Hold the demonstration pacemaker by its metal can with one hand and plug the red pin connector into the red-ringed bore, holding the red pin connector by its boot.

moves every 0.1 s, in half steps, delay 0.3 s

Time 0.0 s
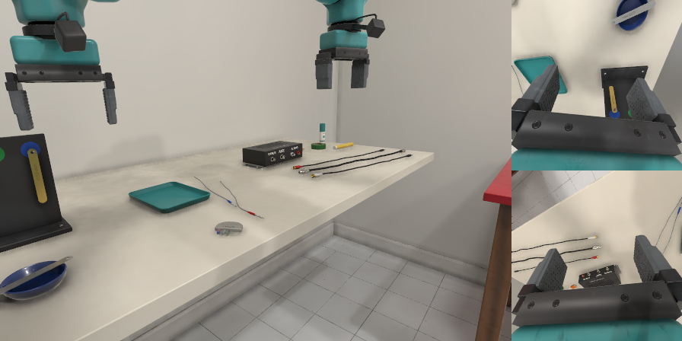C514 R549499426500600500413500451094 L436508361501600500413501451094

hold
R493504495500502500500
R485508487500504500496
R469516474500508500500
R456524462502514501497
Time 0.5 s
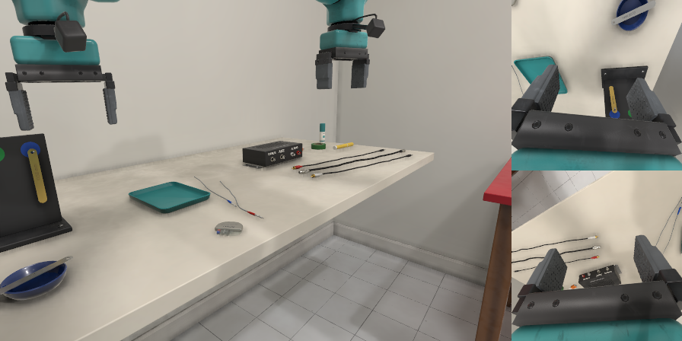C514 R549499426500600500413500451094 L436508361501600500413501451094

R442534450503518500500
R431540442503520500496
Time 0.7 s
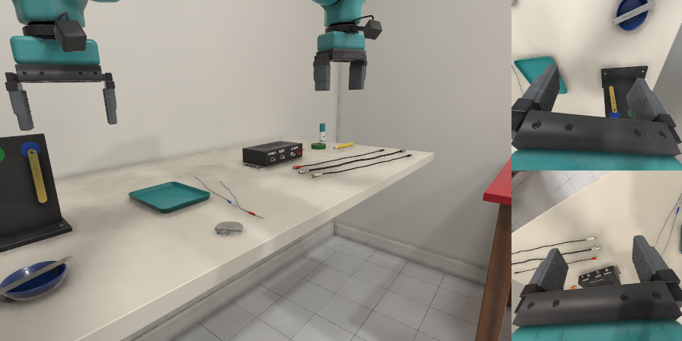C514 R546500424500600500411500454090 L436508361501600500413500451094

R425546436502520501500
R425548436502520501497
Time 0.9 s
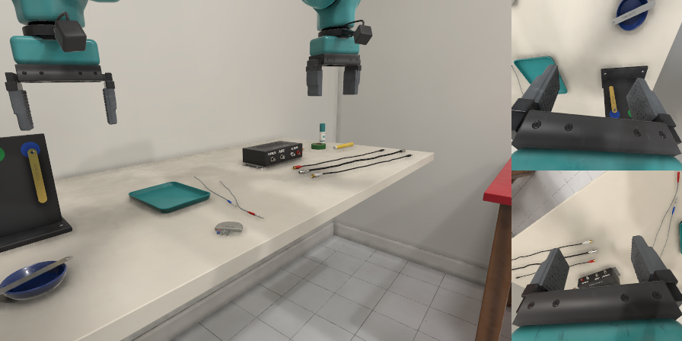C514 R540504418500600501408500460087 L436508361501600500413500451094

R427550437502522501500
R427552437500522500497
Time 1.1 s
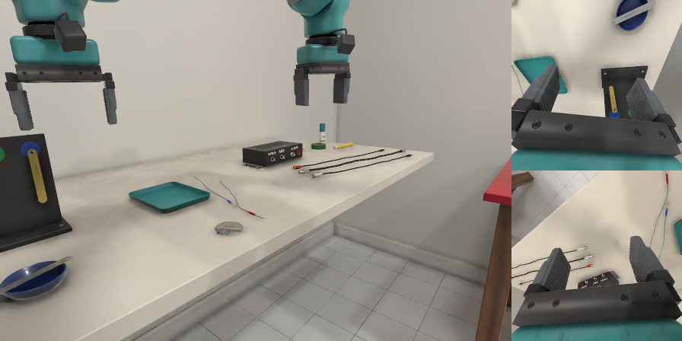C514 R531509411500600502406501467083 L436508361501600500413500451094

R429556438500520500500
R429558441502520501500
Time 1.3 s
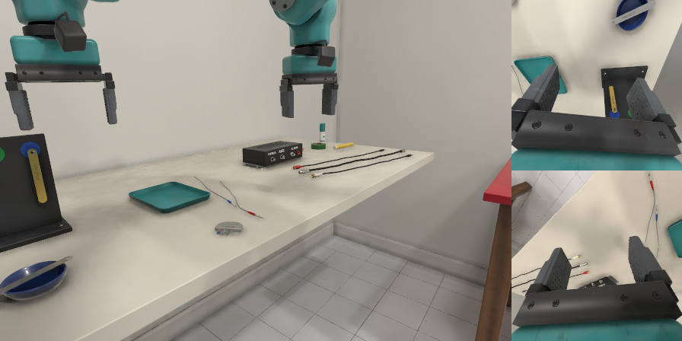C514 R523514404500600502403501475080 L436508361501600500413500451094

R429560441503520502500
R430560439502520501500
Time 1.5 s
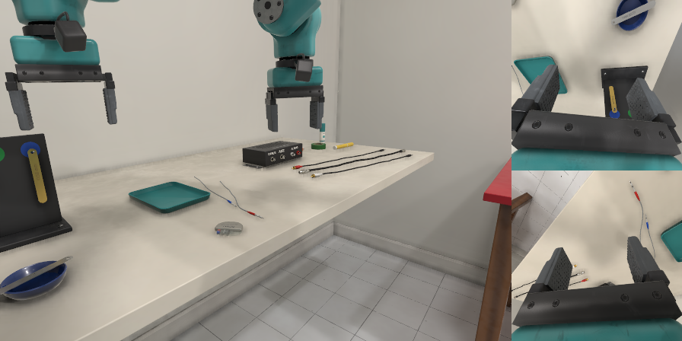C514 R516520398501600502402501483077 L436508361501600500413500451094

R432562440502518501500
R434564444502518501500
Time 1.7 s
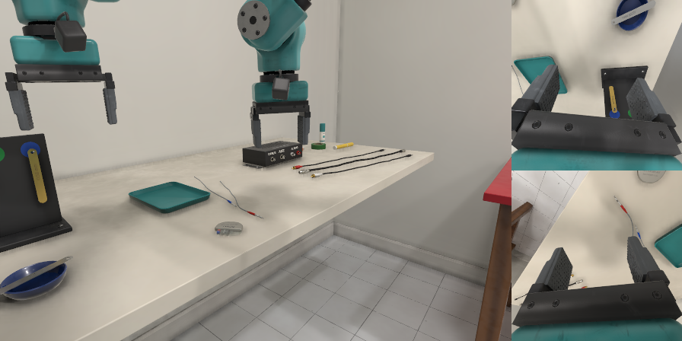C514 R508527391501600504400501491077 L436508361501600500413500451094

R441562449502518501500
R446554455502516501500
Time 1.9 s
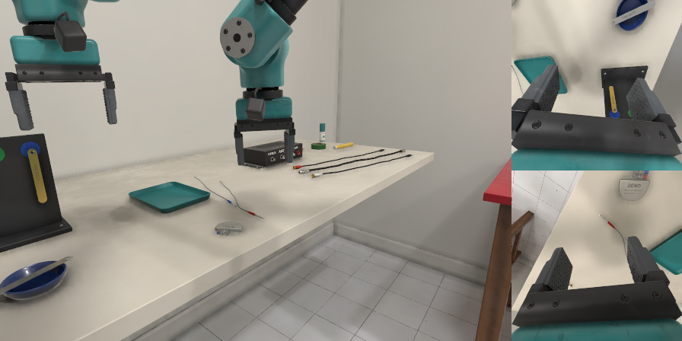C514 R500534384501600504400501498077 L436508361501600500413500451094

R458540466500512503500
R471528475500508503500
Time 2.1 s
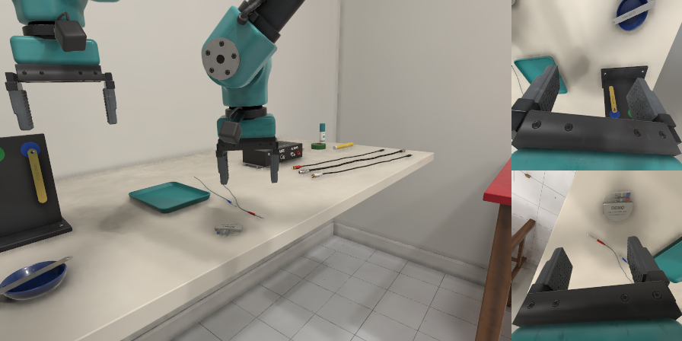C514 R494541379501600505400501505077 L436508361501600500413500451094

R486516488
R495508494
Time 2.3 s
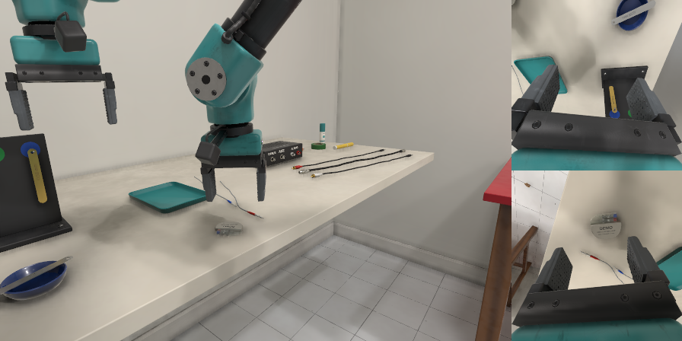C514 R489545375501600505400500510077 L436508361501600500413500451094

R500500500500500500500
hold
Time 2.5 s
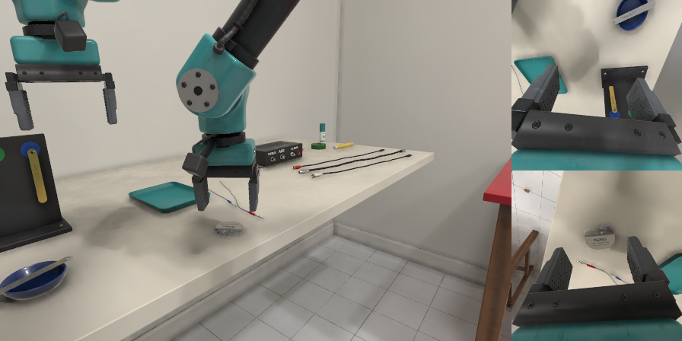C514 R487547373500600505401500512077 L436508361501600500413500451094

hold
R500500500500500500497
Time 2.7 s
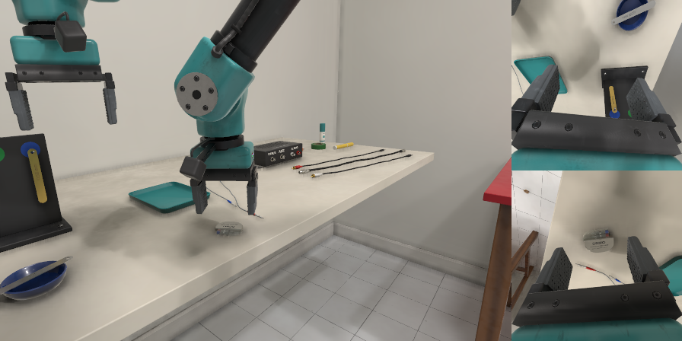C514 R487548373501600505401500512077 L436508361501600500413501451094

R501506506
R501512513500502500496
R501522523500504500500
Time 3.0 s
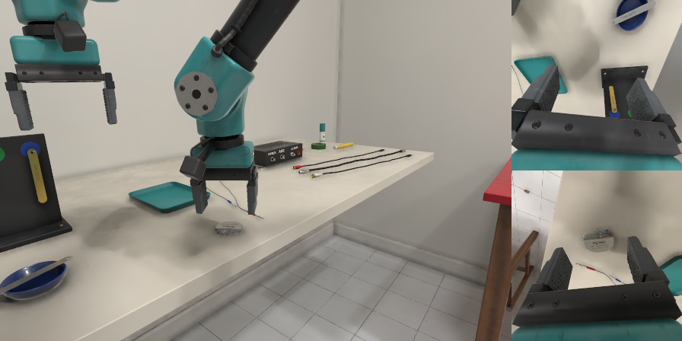C514 R487548373500600505401500512075 L436508361501600500413501451094

R502530528500504500500
R502534526500504500500
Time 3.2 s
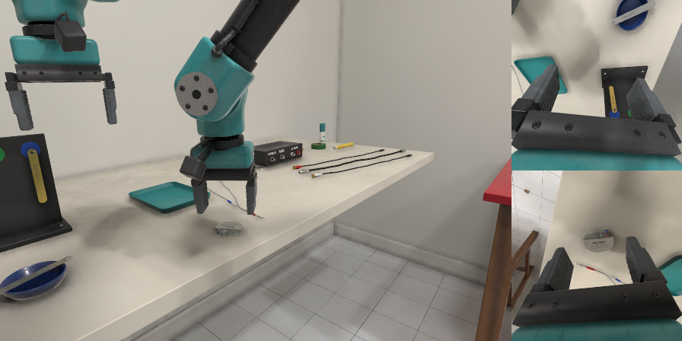C514 R487548374501600505401500512070 L436508361501600500413501451094

R500530517
R500526510500502500500
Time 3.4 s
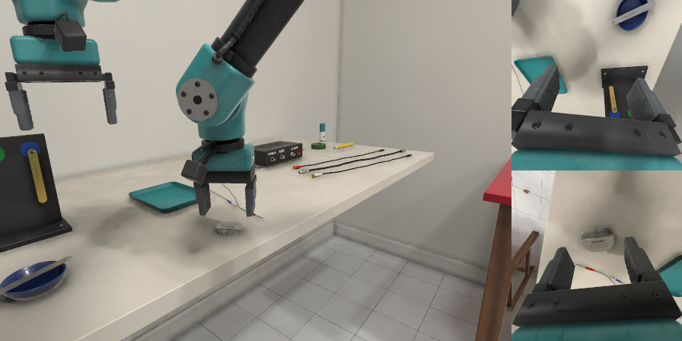C514 R487551376501600505401500513070 L436508361501600500413501451094

R502520504500502500497
R500512500
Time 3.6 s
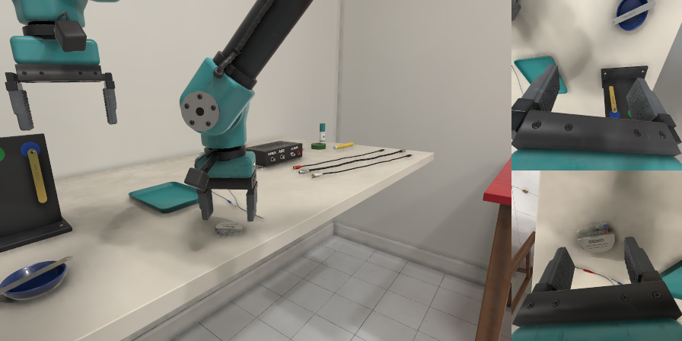C514 R487555379501600505401500515070 L436508361501600500413501451094

R500506500
R500502500
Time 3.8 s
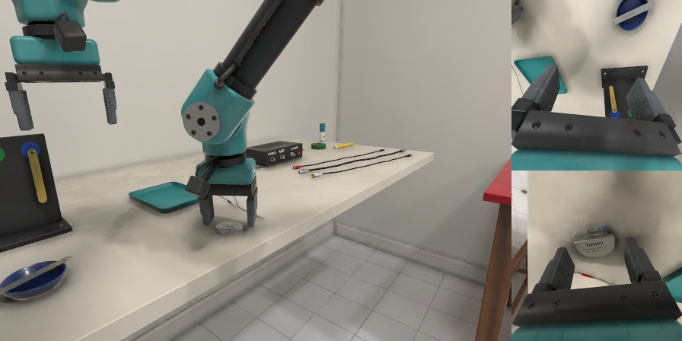C514 R488557380501600505401500515070 L436508361501600500413500451094

hold
hold
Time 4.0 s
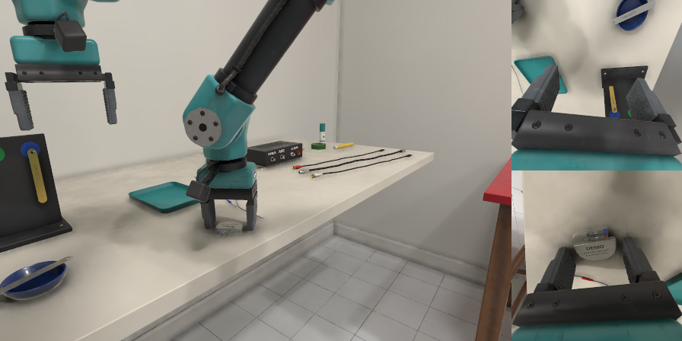C514 R488558380501600505401500516067 L436508361501600500413501451094

R498500499500498500494
R498500499500498500460
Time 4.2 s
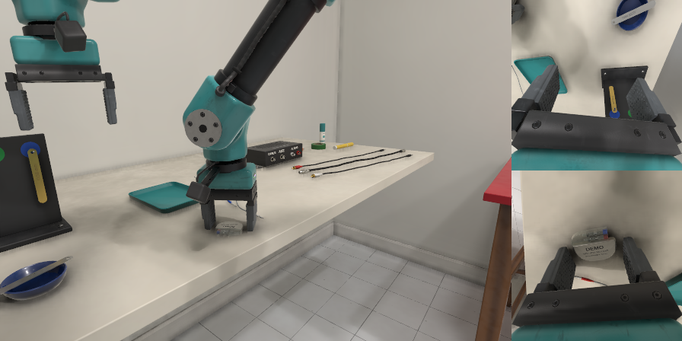C514 R488559380501600505401500516067 L436508361501600500413501451094

R500500500500500500460
R500500500500500500460
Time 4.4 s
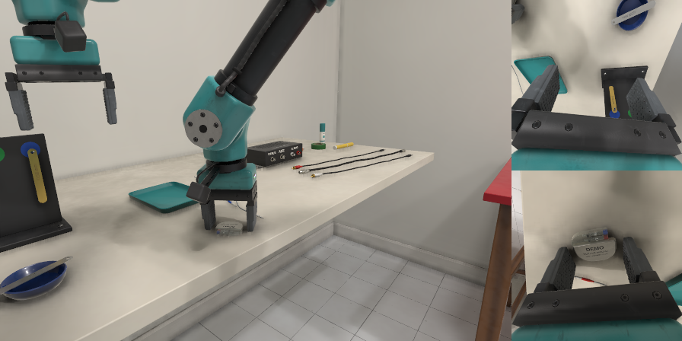C514 R488559380501600505401500515064 L436508361501600500413501451094

R500500500500500500490
R500500500500500500490 L502500501500500500496
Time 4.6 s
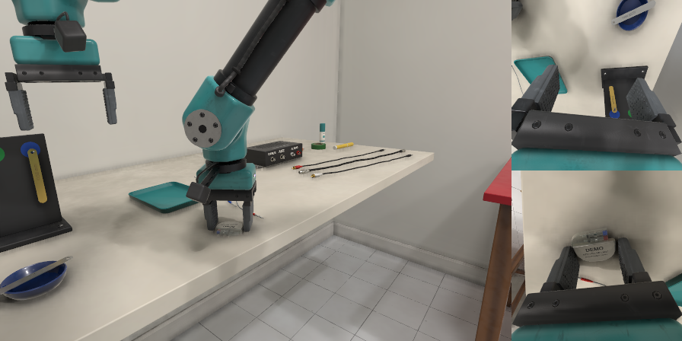C514 R488559380501600505401500515049 L436508361501600500413501451094

R500494500500500500490 L511504505
R502486501499502502500 L525508510500498500491
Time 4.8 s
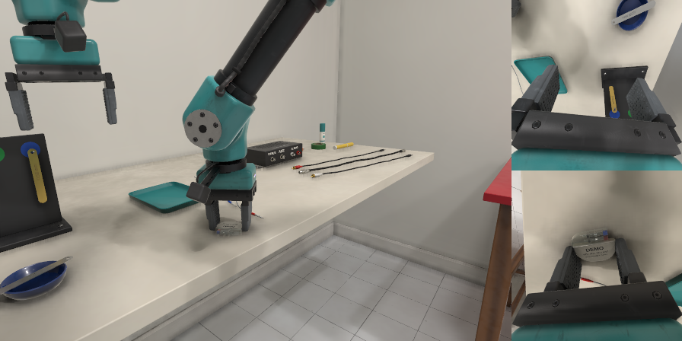C514 R488559380501600505401500515049 L436508361501600500413501451094

R510478507494504505500 L545514519502496501500
R521472512489508509500 L564520527502494501487
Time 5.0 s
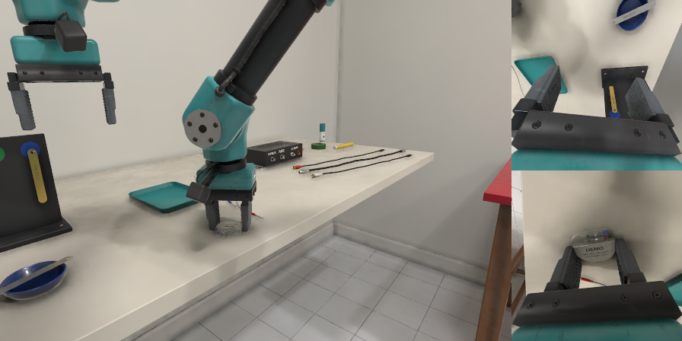C514 R488558380501600505401500515049 L436509362501600500413501451090

R534466521481516516500 L581528534502492501500
R547466528472522522500 L589534537503492502484
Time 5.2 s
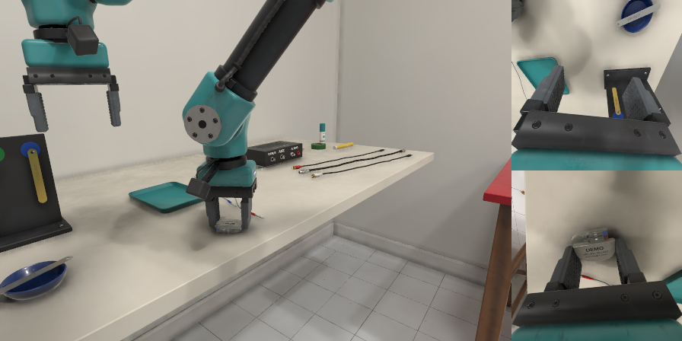C514 R488556380499600503401499516049 L441510363500600500414500450081

R562470536462528527500 L592540540503492502500
R569476541455530530500 L592544540502492501486
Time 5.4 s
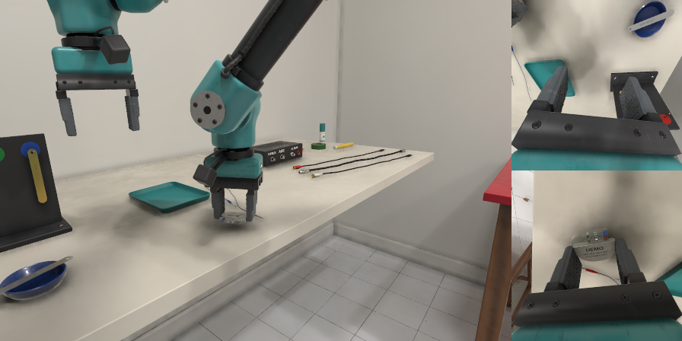C514 R492552382494600497403494522049 L449513367500600501415500447068

R569482541453530528500 L589550540502492501500
R569484541452530527500 L586552538503492502493
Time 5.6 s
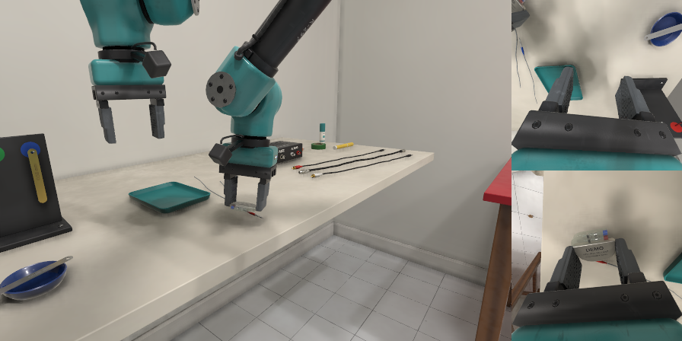C514 R498549386483597485406488533049 L459517371498600502417500444057

R572488543448528525500 L586556538503492502500
R571492545447526524500 L585560535503492500500
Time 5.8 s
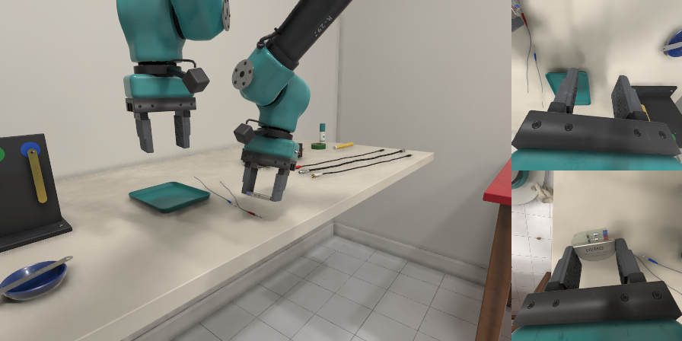C514 R505547390470591472412485546049 L469522375498600502419500442046

R563498539450522519500 L581562534503494500500
R553500532458516515500 L578562532502494501500
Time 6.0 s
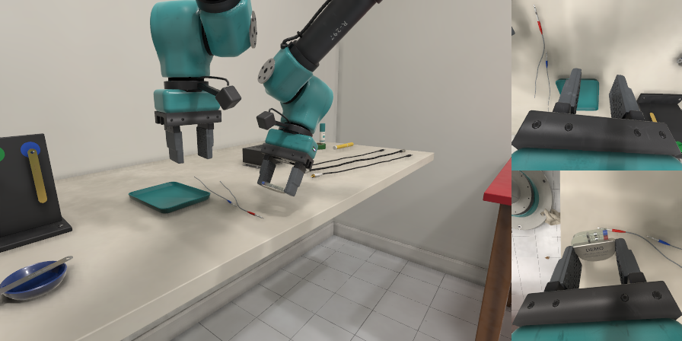C514 R513545395458581460419487558049 L478529380497600503421499439041

R540502523470512511500 L570558529502494501500
R526502516480508508500 L558550526502494501500
